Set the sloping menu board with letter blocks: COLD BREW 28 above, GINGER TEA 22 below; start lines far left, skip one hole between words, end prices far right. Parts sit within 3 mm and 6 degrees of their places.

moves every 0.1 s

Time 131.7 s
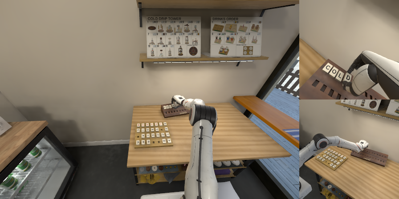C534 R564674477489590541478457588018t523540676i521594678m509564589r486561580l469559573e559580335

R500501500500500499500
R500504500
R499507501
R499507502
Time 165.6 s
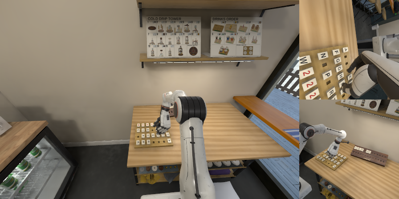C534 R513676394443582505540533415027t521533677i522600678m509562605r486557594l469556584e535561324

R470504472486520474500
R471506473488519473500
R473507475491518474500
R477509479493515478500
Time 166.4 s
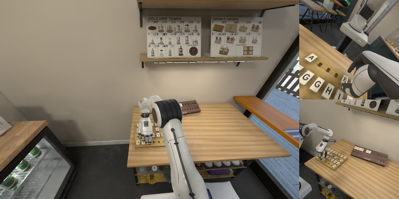C534 R499685377502600498508498400027t521533677i522600678m509562605r486557594l469556584e517567326

R501504500
R501501499
hold
R501499499500500500500
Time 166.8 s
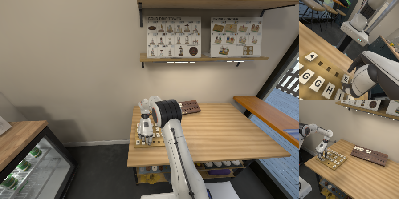C534 R498687377501600498508498400027t521533677i522600678m509562605r486557594l469556584e517568327

hold
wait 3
R502500499
hold
hold
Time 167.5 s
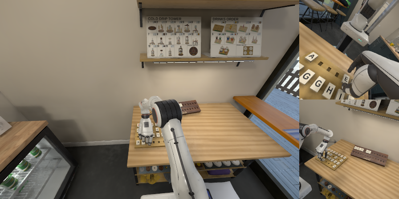C534 R499687377501600498508498400027t521533677i522600678m509562605r486557594l469556584e517568327

hold
R500500500t500503500i500498500
R500503500499500501500t500506499i500494499m500500497r500500497l501500498
R500507499t500502500i500498500m500500501r499500500l501500500
R501510499500500500500t500498500m500500501r500500501
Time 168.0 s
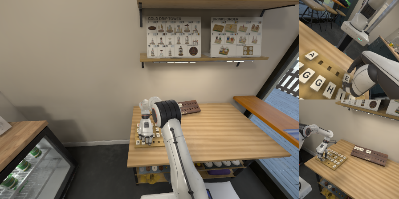C534 R498688377500600497508497400021t522537676i522597678m509562604r486557592l470556583e517569328

R501510499
R501508499
hold
hold
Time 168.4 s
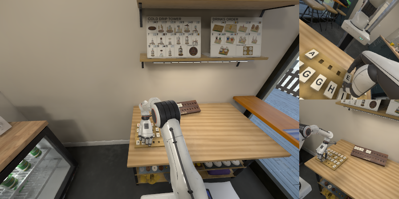C534 R498691378500600498508498400022t522537676i522599678m509562605r486557594l470556584e516570329

Rt499497501
Rt499496501i499500500
Rt499500501i499497500
Rt500506501i500492500
Rt500499500i500498500
R501503499t500505499i501494499m500500499r500500499l500500499
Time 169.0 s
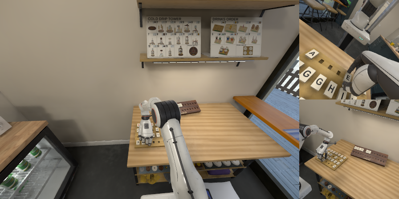C534 R498691378500600498508498400020t522538677i521596678m509562605r486557594l470556584e516570329

Rt500510497i501490497m500500495r500500496l500500496
Rt501513497i502487497l501500496
Rm500500495r500500496l501501496
R501500499m500500496r500500496l501501496
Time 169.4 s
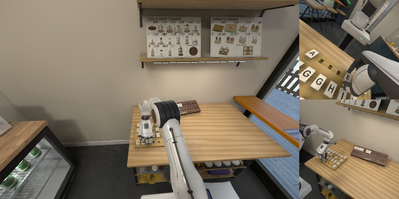C534 R498691378500600498508498400017t522540676i522594678m509562599r486557589l470557579e516570329

R501498499i501488497m500500496r500500496
R501493499m500500496r500501496l500501497
R502487499m500500496r499501496l500501497
R503479500500499502500m500500496r499501496l500501497
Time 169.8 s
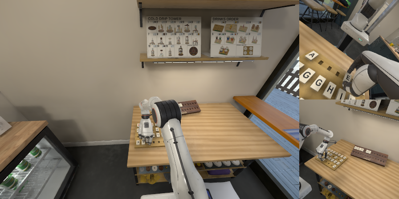C534 R499687377500600498508498400017t522540676i522594678m509562594r486558583l470558575e517569328

R506474504501496506500m500500496r499501496l500501497
R516477511503491513500
R525485518505486521500m500502498r500502498
R530491523507483525500
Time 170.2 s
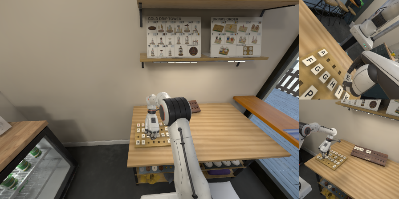C534 R505679384475597501523507403017t522540676i521594678m509563590r486559580l469559573e524563325

R532493525509481526500
R533494527512479526500m500500499r499502499l500501499
R531495526514480524500
R531496527517480523500
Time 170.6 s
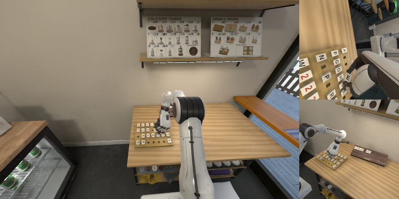C534 R516676396439579504543537418018t522540676i521594678m509564589r485561579l469560572e536562325

R531497527518479521500
R531497528520479520500
R529498529522480519500
R529498529524480517500
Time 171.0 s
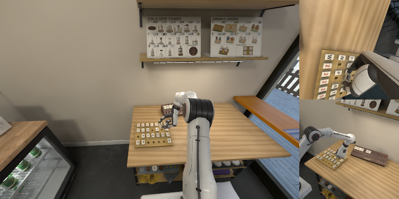C534 R528674409417555500548572449018t522540676i521594678m509564589r485561579l469560572e547566328

R530498530526480515500
R530497531527479514500
R529496531528480512500
R529496533531481509500
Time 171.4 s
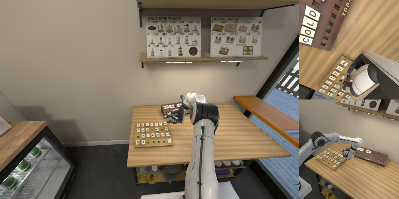C534 R541672422408538489539592498018t522540676i521594678m509564589r485561579l469560572e558575332

R528496532532482507500
R529495533533481504500
R530495534534482502500
R529494534535483499500
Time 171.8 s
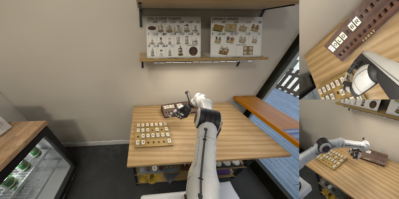C534 R552671434410539480527585546018t522540676i521594678m509564589r485561579l469560572e567586336

R529493534536484496500
R528492534536485492500
R529493533536486490500
R529493533535487487500
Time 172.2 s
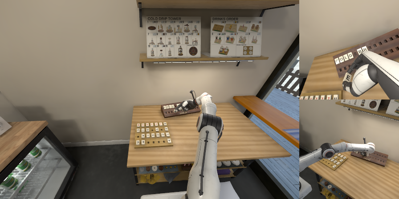C534 R568669451423561484512540591018t522540676i521594678m509564589r485561579l469560572e573596337

R528493533534489484500
R527493532534490480500
R527494531532492477500
R525495531530493475500
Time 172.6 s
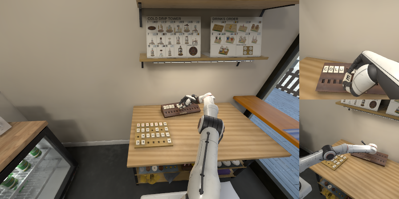C534 R580668465443582504501496600018t522540676i521594678m509564589r485561579l469560572e575600337

R524497531528494474500
R522500529524496473500
R520503526520498474500
R515507521516499478500
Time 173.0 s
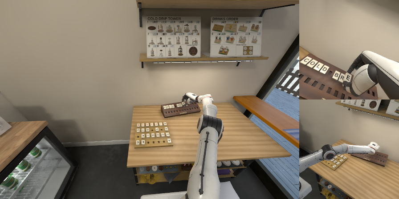C534 R594669480480592535482462591018t522540676i521594678m509564589r485561579l469560572e574599338

R509512515511500485500
R503512510506501492500
R498509506
R497505503
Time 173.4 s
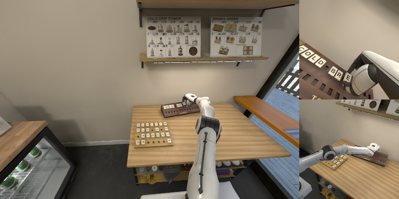C534 R596674484490591541478458588018t522540676i521594678m509564589r485561579l469560572e574602339

hold
hold
R498498499t500511497
hold
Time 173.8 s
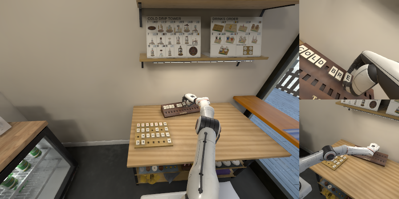C534 R596674485490590541478457588018t522540676i521594678m509564589r485561579l469560572e573603339

hold
R498498499
R497498499
hold
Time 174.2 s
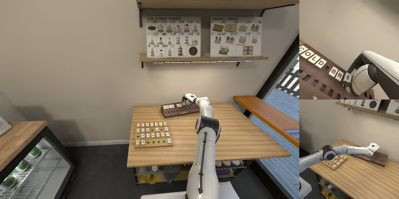C534 R596674485490590541478457588018t521540676i521594678m509564589r485561579l469560572e573602339

hold
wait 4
R499502499
R499505500
R498507501
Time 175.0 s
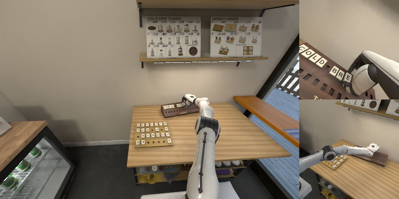C534 R596676485490591541478457588018t521540676i521594678m509564589r485561579l469560572e573603339

R498507502501500500500
R498506502
R499503501
hold
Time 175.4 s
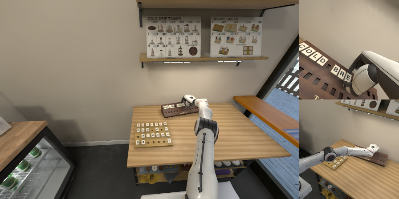C534 R595679486490590542478457587018t521540676i521594678m509564589r485561579l469560572e573607340

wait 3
R499499499t500506499i501494499
Rt500501500i500499500
Rt500499500i500501500
Rt500499500i500502500
Rt500498500i500502500
Rt500497500i500502500
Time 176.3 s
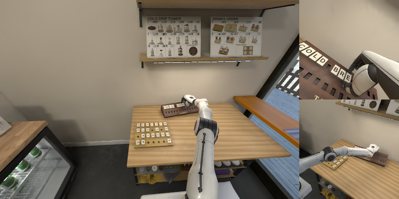C534 R595679486490590542478457587021t521538676i521597678m509564589r485561579l469560572e573607340

Ri500502500
Rt500497500i500502500m500499507r500499502l500499502
Ri500502500m500497510r501497509l501496505
Rm500498511r501498506l500498506
